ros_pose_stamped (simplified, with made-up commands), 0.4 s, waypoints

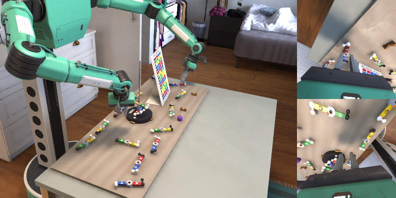R 498 -151 109, -19 32 -93, -86 -50 0, 21. L 595 446 65, -32 -19 -93, 51 -86 0, 21. Base. Camera 1040 -1094 770, -35 81 -48, 91 41 3
right_pose: {position: {x: 0.4980, y: -0.1514, z: 0.1089}, orientation: {x: -0.851, y: 0.489, z: 0.165, w: 0.095}}
right_gripper: {position: 0.0212}
left_pose: {position: {x: 0.5954, y: 0.4463, z: 0.0653}, orientation: {x: 0.946, y: 0.263, z: -0.183, w: 0.048}}
left_gripper: {position: 0.0206}
base: {forward: 0.0000, left: 0.0000, turn_left: 0.000}

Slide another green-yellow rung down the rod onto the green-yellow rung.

right_pose: {position: {x: 0.4126, y: -0.2076, z: 0.0729}, orientation: {x: -0.706, y: 0.682, z: 0.136, w: 0.133}}
left_pose: {position: {x: 0.5953, y: 0.4462, z: 0.0654}, orientation: {x: 0.946, y: 0.263, z: -0.183, w: 0.048}}
